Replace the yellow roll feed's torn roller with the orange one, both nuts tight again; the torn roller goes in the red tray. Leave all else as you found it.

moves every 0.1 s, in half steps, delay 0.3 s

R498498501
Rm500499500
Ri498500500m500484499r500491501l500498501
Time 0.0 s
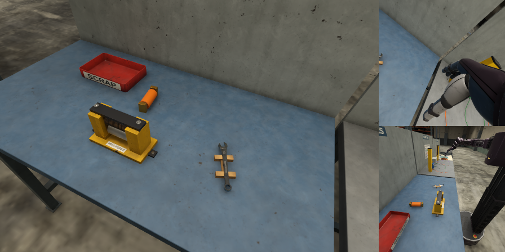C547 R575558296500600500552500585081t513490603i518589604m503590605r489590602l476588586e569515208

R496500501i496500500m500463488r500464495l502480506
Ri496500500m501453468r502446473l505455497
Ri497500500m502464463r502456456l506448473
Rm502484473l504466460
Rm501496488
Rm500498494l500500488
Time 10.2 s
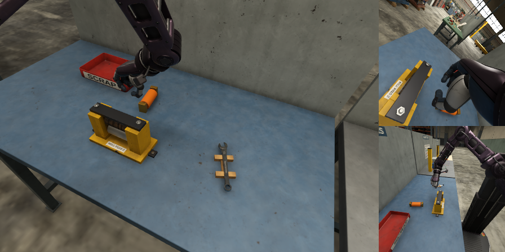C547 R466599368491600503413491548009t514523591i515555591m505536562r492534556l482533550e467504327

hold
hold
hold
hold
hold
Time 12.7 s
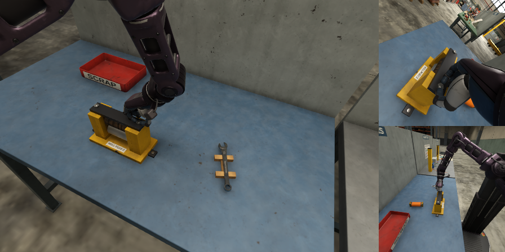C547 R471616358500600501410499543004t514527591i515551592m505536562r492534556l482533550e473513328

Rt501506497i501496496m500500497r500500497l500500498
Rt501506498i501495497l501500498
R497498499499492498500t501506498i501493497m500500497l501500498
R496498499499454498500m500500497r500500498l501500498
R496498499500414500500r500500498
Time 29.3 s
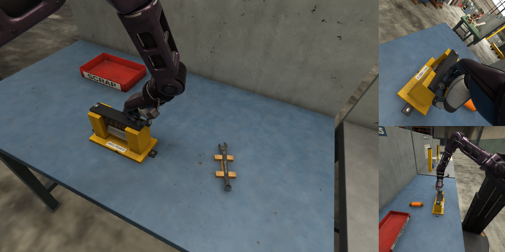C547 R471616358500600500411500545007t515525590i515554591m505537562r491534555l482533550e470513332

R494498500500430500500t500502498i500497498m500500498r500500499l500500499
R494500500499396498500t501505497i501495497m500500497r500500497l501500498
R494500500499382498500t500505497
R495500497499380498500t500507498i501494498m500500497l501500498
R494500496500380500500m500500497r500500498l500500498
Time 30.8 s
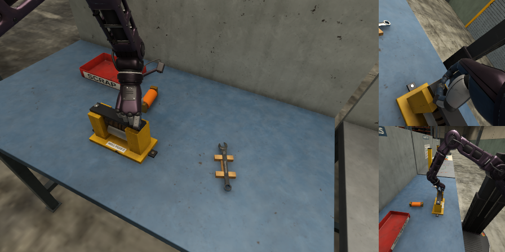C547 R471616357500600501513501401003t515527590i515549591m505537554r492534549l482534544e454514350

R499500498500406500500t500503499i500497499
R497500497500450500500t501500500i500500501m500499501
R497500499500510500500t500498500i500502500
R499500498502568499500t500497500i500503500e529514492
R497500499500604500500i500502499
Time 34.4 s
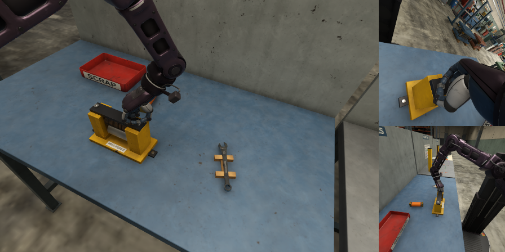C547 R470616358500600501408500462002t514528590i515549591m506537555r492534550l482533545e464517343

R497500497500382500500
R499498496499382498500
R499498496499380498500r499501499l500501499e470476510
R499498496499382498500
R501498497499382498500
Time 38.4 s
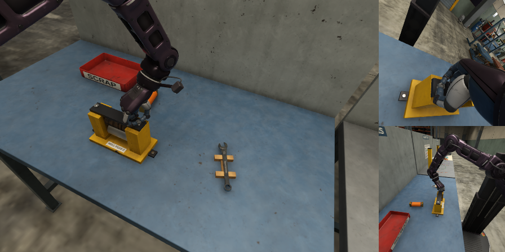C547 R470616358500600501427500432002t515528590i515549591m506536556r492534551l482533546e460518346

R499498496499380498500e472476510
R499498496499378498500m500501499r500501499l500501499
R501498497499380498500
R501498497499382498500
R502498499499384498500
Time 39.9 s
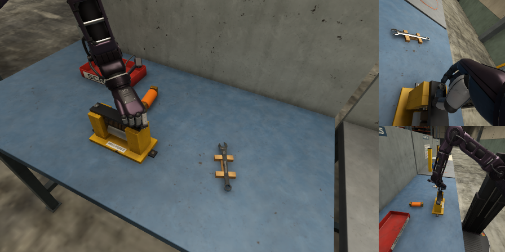C547 R471615357501600501551500414008t514524590i515552591m506537553r492534548l482534543e446509352

R496500501501620502500m500500504
R496498501500618500500r500500503l500499503
R499498503500618500500r500500502
R498498501500618500500e535508471
R500500500503620501500
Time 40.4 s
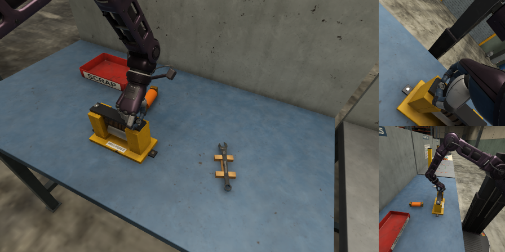C547 R470616357500600500454500411007t515525590i515554591m506536561r492533553l482533548e456516350

R500498500503618501500m500500501
R500498500500618500500
R500498500500618500500l501500501
R500498500500606500500t499504500i500496500
R499498498500562500500t499500500
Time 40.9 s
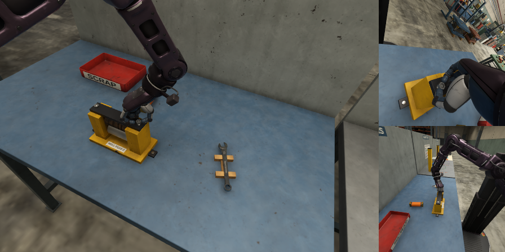C547 R471615358500600501400500491007t515525590i515554591m506536562r492533555l482533549e463517343

Ri500496500
R496500501502502499500
Rt500501499i500498499
Rt501505498i501496498m500500498r500501498l500500498
Rt501507498i501495497m500500497r500500497
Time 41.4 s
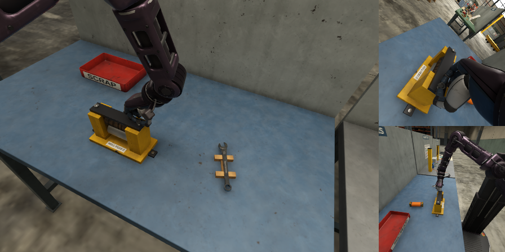C547 R471615358500600500412500548005t514526590i515550592m506536562r492533555l482533550e468512335

R497498499500498500500
R496498499500468500500t501506498i501494497m500500497r500500498l501500498
R495498497500424500500m500500497r500500498
R493498498499392498500r500500498l501500498
R493498498499382498500m500500497r500500498l500500498
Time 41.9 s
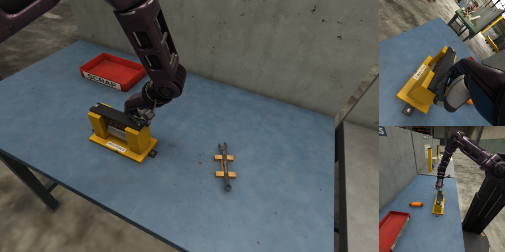C547 R471616358500600501411500546002t514528590i515549591m506536559r492533553l482533548e468512334

R494498496499382498500r500500498l500500498
R496498495499382498500
R496498495499380498500m500500498r500501498l500501498
R496498495497380499500
R496498495497382499500
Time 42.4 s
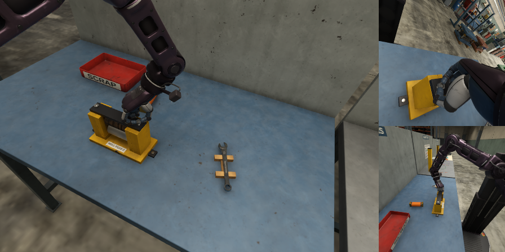C547 R470615358500600501409501458002t515528590i515549591m506536555r492533550l483533545e462517344

R498498494499382498500i501494498m500501499r499501499l500501499
R501498496500382500500
R501498496500382500500
R501498497499380498500
R501498497501382497500t500507497r500501499l500501500e459470510
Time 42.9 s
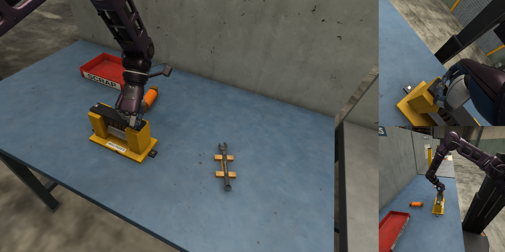C547 R470615357500600500487500401003t515527590i515548591m506537553r492535548l482534543e454515350

R502498499501384497500
R502498499499388498500
R499498498500414500500t501503499i501497499
Rt501500500i500499500r500499500l500499500
R500498500500512500500t501498500i500502500e516502492
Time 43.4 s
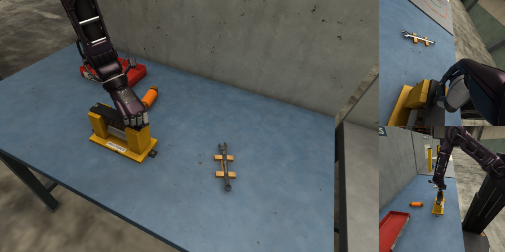C547 R471615357501600501577500436003t514527590i515548591m506537553r491536547l482535543e444508353

R500498500500568500500t500496500i500503499
R497500499500604500500
R493502498501618502500
R494500500501620502500
R494500500501620502500t500502500i499502500m500499502r500500501l501500501
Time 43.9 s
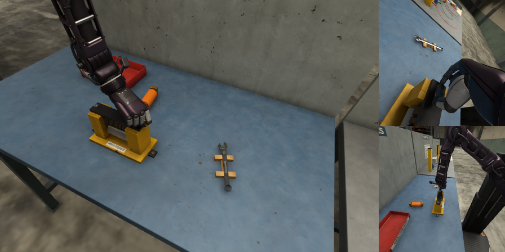C547 R471615357501600501577500436007t515524590i515551591m506537553r491535547l481534543e441507353

R494500502501620502500m500500505r500499505l501498502
R494500502501620502500m500499506l501499504
R496500501501620502500m500499506l500499503
R498498501501618502500m499500505r500500502l500500502e538520481
R498498501501620502500r500500502l500500501
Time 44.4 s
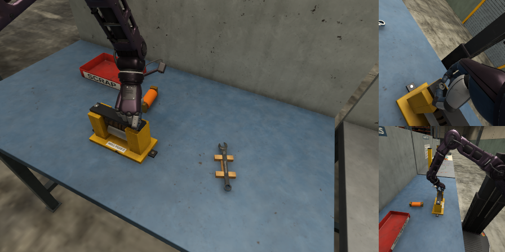C547 R470615357500600501486501401008t515525590i515554591m506537556r492534550l482533544e452514351

R498498501501620502500l500500501
R501500502500618500500r500500502l500500501
R501500502500618500500l500500501
R500498500500618500500l501500501
R500498500501620502500r500500501l501500501
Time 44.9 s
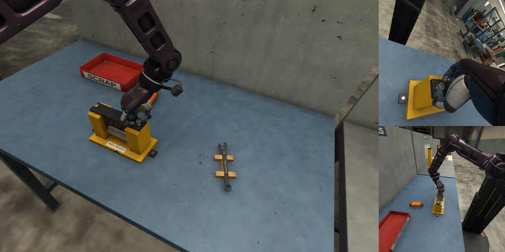C547 R470615358500600501408500460008t515525590i515554591m505537562r492534554l482533547e461517346

R499498498500596500500t500502500i501496500l500500502
R499498498500550500500t500499500
R497498499502514499500t500499500i501495500l500500501
R496500501502498499500i500495500
R496498499500472500500t500501500i500499500
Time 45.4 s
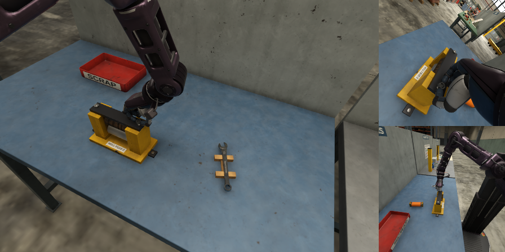C547 R471615358500600500412500547006t515526590i515553591m505537562r492534555l482533549e467513336

R496498499499430498500t500504498i500498498m500500499r500500499l500500499
R496500499499396498500t501507498i501496497m500500497r500500497l501500498
R496500499500382500500i501495497
R495500497500380500500t500506498i501494497m500500497l501500498
R494498496499380498500m500500497r500500498l500500498
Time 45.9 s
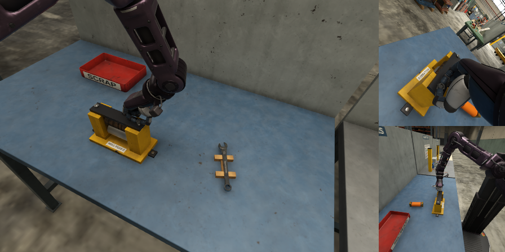C547 R471615358500600501403500523004t515526590i515550591m505537561r492534555l482533549e466513338

R494498496499382498500r500500498
R496498495499380498500m500500497r500500498l500500498
R497498497500382500500t501506498i501494498r500500498
R497498497499380498500
R499500496499380498500m500500498r500500498l500501498
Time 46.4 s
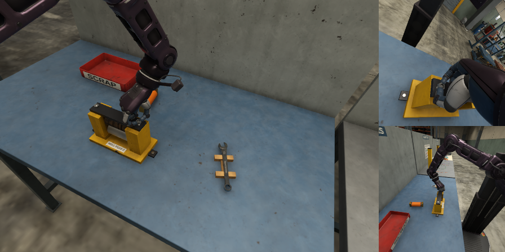C547 R470615357500600501430501429003t515527590i515549591m505537557r492534551l482533546e459517347

R499500496499380498500e469476508
R499498496499382498500
R501498497499382498500t500506497m500501499r500501499l500501499
R501498497499384498500
R502498499499388498500
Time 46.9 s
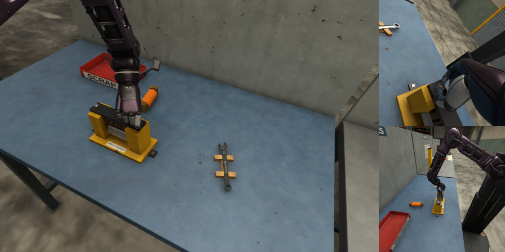C547 R470615357500600500524500403003t515527590i515549591m505537554r492533549l482534544e451513351

R499498498500406500500t500504498i500497498
R497500499500446500500t500501500i500499500
R497498499500498500500t501498500i500502500m500499500
R499498498502552499500t500496500i500503500r500499500e532508489
R497500499500588500500t500497500
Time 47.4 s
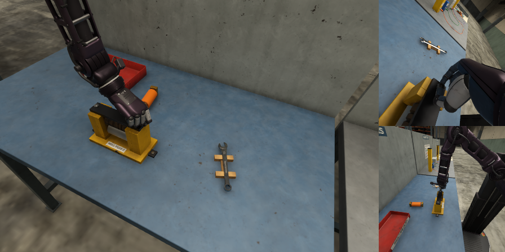C547 R471615357500600500591500458003t515527590i515549591m505538553r492534548l482535543e439507355

R496500499501604502500i500501500
R494500500501608502500t500501500i500502500m500500504r500500503l500499503
R496500499501608502500m500500505r500500503
R494500500499608503500m500501506r500501505l501498503
R496500499501606502500m500500505l501499504
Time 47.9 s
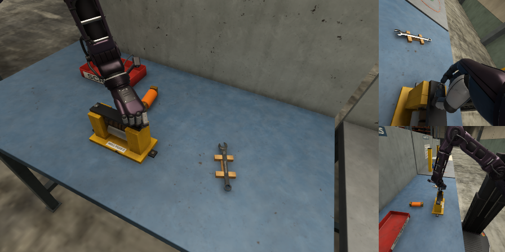C547 R471615357501600501555500417008t515524590i515552592m505537553r492533548l482535543e445509353

R496500501500606500500t500500501
R496500501500606500500m500499503r500500502
R497500503501606502500l500500501
R498500501501606502500m500500501
R500498500500592500500i500495500r500500501l500500501
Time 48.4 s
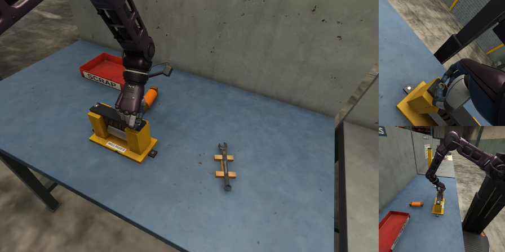C547 R470615357501600500467500405008t515525590i515554592m505537561r492534553l482533549e454515351

R498498501500554500500
Ri500495500
Ri500499500
Rt500503499i501498499l500500499
Rt500505497i501496497m500500498r500500498l500500498
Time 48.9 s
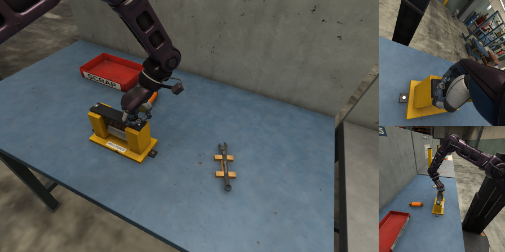C547 R470615358500600500415500448006t515525591i515550592m505536562r492534555l482533550e459518347

Rt500507497i501494497m500500497
R497498499500496500500r500500497l501500498
R497498497502466499500i501494497m500500497l501500498
R497498497502428499500t501506498i501493497r499500498
R497498497499402498500m500500497r499500498l500500498
R497498497499394498500r500500498l500500498
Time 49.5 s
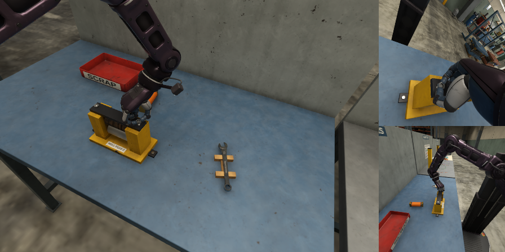C547 R470615358500600500415500447003t515527590i515549591m505536559r492534553l482533548e459518347

R499498496499392498500m500500497r500500498
R499498496500394500500e475482508
R501498496499394498500m500500498r500500498l500501498
R501498497499392498500
R501498497499392498500
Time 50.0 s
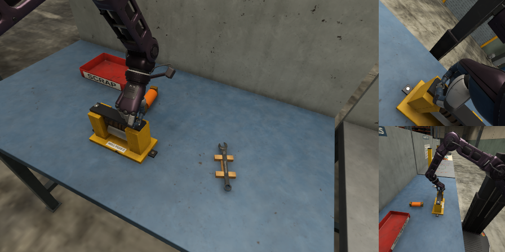C547 R470615357500600501475501403002t515527590i515548591m505536556r492534550l482533545e454515351

R501498497499394498500t500507497m500501499r500501499l500501499
R502498499499394498500
R502498499500396500500t500506497i501495497e443482519
R497498499500426500500t500502499i500498499
R497498499500470500500t501499500i500501500m500499501r500499500l500499500
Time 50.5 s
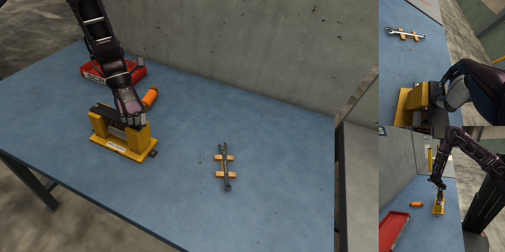C547 R471615357500600500561500421002t515527590i515548591m505537554r492534548l482534543e444509353

R500498500502530499500t501497500i500502500e528504489
R500498500502582499500t500496500i500502499
R495500497501614502500i500502500
R493502498499622503500
R494502500499622503500i500502500r500500501l500500501
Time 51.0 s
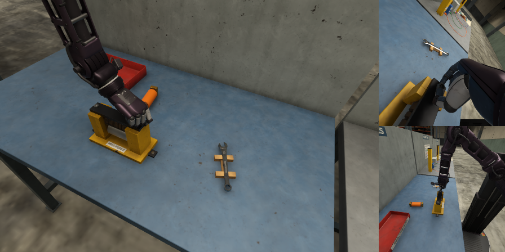C547 R471615357501600501589500454005t515526590i515550592m505537554r492534548l482534543e438506355

R494500500499622503500t500502500m500500504r500500502l501499502
R494498500501620502500m500500505r500500504l501499504
R496498501501620502500m500500505
R499500503500620500500m500500505l500501504
R499500503500620500500r500501503l500501503
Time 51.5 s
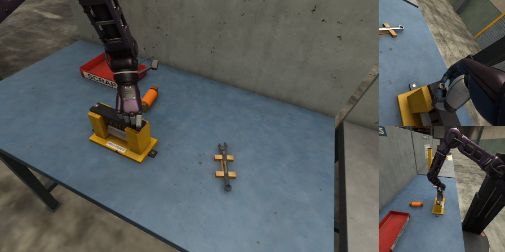C547 R471615357500600500509500400008t515523590i515553591m505536555r492534549l482533544e451513352

R498500501501620502500l500500502
R498498501503620501500r500500502e536502469
R498498501502620499500r500500502l500500501
R500498500500620500500
R500498500501620502500
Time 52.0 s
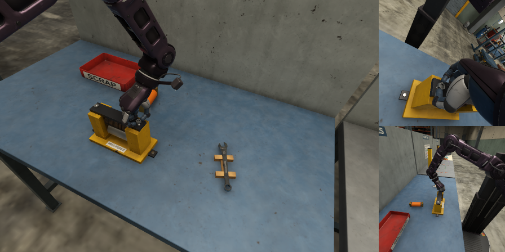C547 R470615358500600500420500440007t515525590i515553591m505536562r492534553l482533549e459518348

R500498500503616501500t500503500i500497500
R499498498500584500500t500505500i500496500
Rt500504500i500496500
R496500501i500499500
R497500503502494499500t500499499i500498499
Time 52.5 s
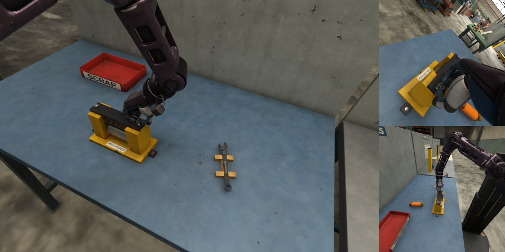C547 R471615358500600501407500537006t515525590i515553591m505536562r492534555l482533550e466513338

R496500501502462499500t501502498i501496498m500501498r500500498l500500498
R496498499502424499500t500505497i501494497m500500497
R493500498499398498500r500500497l501500498
R493498498499390498500t500506497i501493497m500500497l501500498
R495498497499388498500r499500498
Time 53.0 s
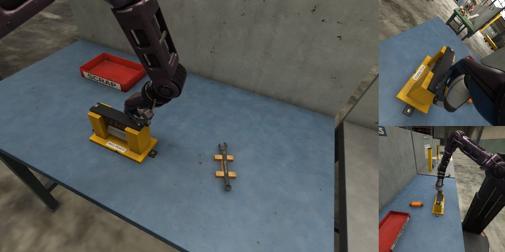C547 R471615358500600501411499545003t515527590i515550591m505536561r492534555l482533550e467512336

R495498497499388498500m500500497r499500498l500500498
R495498497497390499500r500500498l500500498
R497498497497390499500m500500497r500500498
R497498497499390498500
R496500495500390500500r500500498l500501498
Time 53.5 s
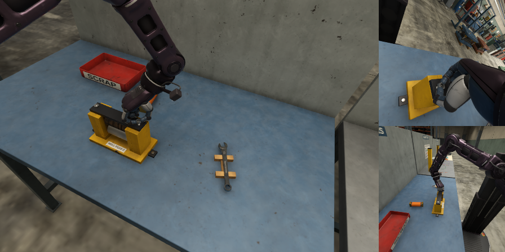C547 R471615358500600501410501457002t515528590i515549591m505537557r492534551l482533547e461517346

R499500496500390500500t501506498m500501498
R499500496499390498500
R499498496501390497500
R499498496499394498500r500501499l500501499
R499498498500424500500
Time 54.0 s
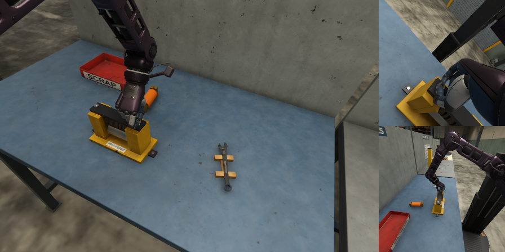C547 R470615357499600500481500402002t515528589i515549591m505537554r492534549l482534544e453515351

R497498499500464500500
hold
Rr499501499
hold
hold
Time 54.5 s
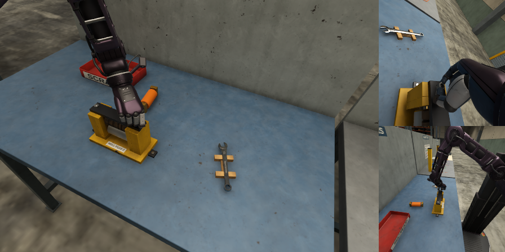C547 R470615357500600500551501414002t515528590i515549591m505537553r492535547l482535543e446510353

hold
R501498497
hold
hold
R499488498
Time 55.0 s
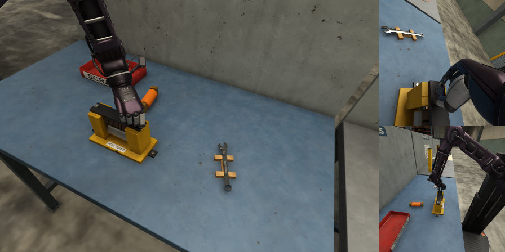C547 R470615357500600501551501414002t515528590i515549591m505537553r491536547l482535543e446509353

R501478497
R512476492500504500500
R527482485500510500500
R554496471500520500500
R575514458500526500500
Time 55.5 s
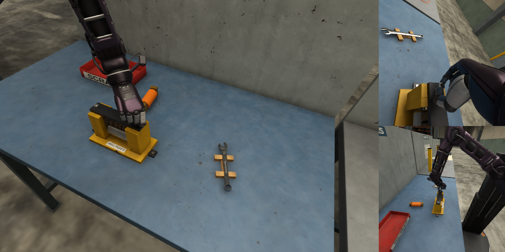C547 R471613357500600501550501414003t515528590i515549591m505537553r491536547l482535543e446508352

R580544448500526500500
R571572447499524498500
R555594450499518498500
R540602457499514498500
R525600468500508500500
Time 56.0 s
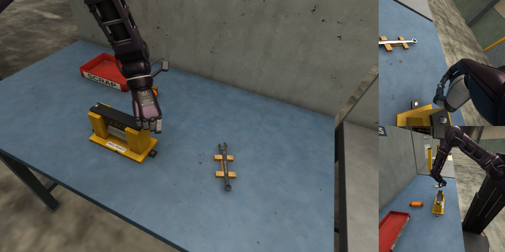C547 R485614349499600501536501407003t515528590i515549591m505537553r491536547l482535543e452511349

R515590480501506497500
R506570492
R501546496
R497532499500500500500
R497524499t501505498i501496498
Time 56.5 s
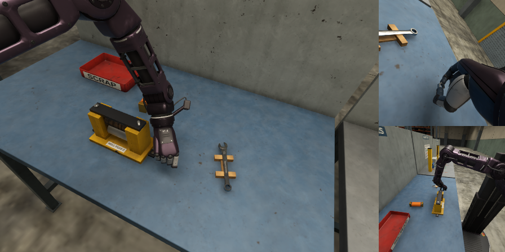C547 R495638340499600500525500403003t515528590i515549591m505537553r491536547l482535543e458534354

Rt500502499i500498499
R497504499t500499500i500501500
R497500499502498499500t500497500i500503500
Rt500495501i500505500
Rt500494501i499508500m500499504r500500503l500499503
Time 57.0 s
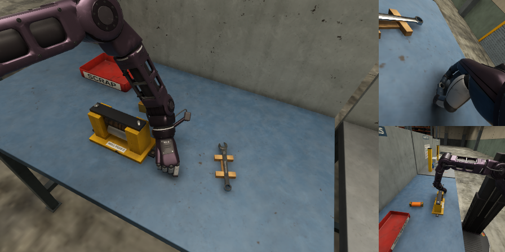C547 R495647340500600500525500403003t515528590i515549591m505537553r491536547l482535543e457543356

Ri499508501m500498506r500499503
Rt499497500i498506501m500498506r500498506l501498505
R496490499t499500500i499503501m500500507r500499507l501498505
R496472499t500503499i500498500m500501504r500499505l501499504
R494444500500506500500t500506498i501493498m500501500r500501500l501500500
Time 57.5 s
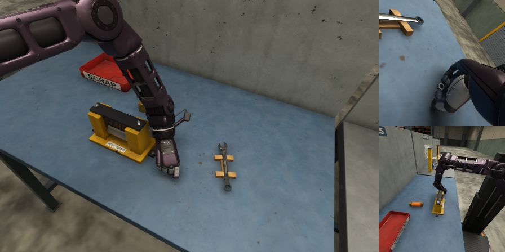C547 R495647340500600501525501403012t515522590i515556591m505536556r491535549l481534545e457543356

R487420504500514500500t501507498i502492497m500500497r500500498l501500498
R472404510500532500500t500500501i500500501m500500501r500500501l500500501
R453396518498554501500m500500502r500500502
R436398528498578501500l500500501
R423408534501594502500l500500501
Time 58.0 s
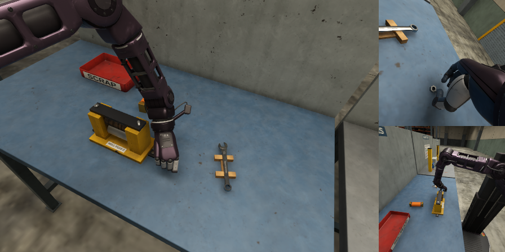C547 R494637340500600501521501402006t514526589i515553590m505536560r491534553l482533548e458534354

R416422539501602502500
R410436545501606502500e505458471
R405448551501608502500e504464473
R405460555501608504500
R402474560501608504500
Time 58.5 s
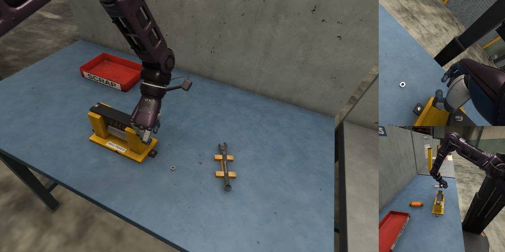C547 R480615347501600501459501409010t514524591i515556592m505536562r491534555l482533550e458515347

R400486565501608504500
R398496568501606502500
R402500567501602502500
R415502560501590502500
R432504548501572502500
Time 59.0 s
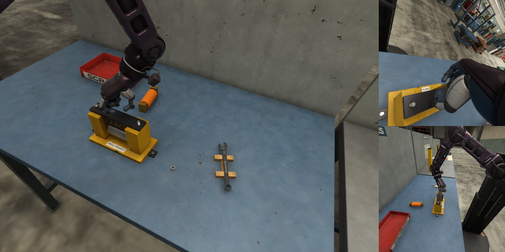C547 R457606361501600500403501475010t514523591i515556592m505536562r491534555l482533550e457506342

R455504530501548502500
R477502514
hold
hold
hold
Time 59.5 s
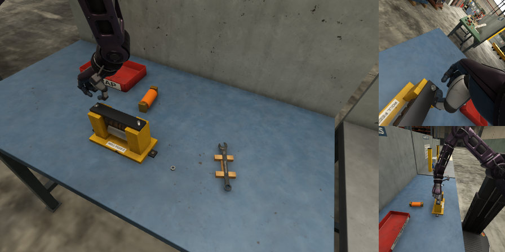C547 R438606373500600499409501540010t514523591i515556592m505536562r491534555l482533550e457503338

hold
hold
R496502501
hold
hold
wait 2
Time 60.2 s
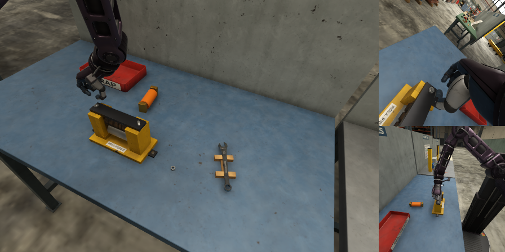C547 R438607374500600500410500543010t514523591i515556592m505536562r491534555l482533550e458503338

R497516499502502499500
R496530499
R496534499
R497528499
R497524499
R497520499t500505500i500495500
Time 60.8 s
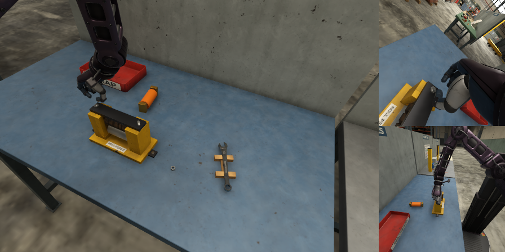C547 R437610374500600501410500544010t514523591i515556592m505536562r491534555l482533550e460506339

R497512499
Ri501495500
Ri501494500
R497500499t500497500
Rt500498499i500499499
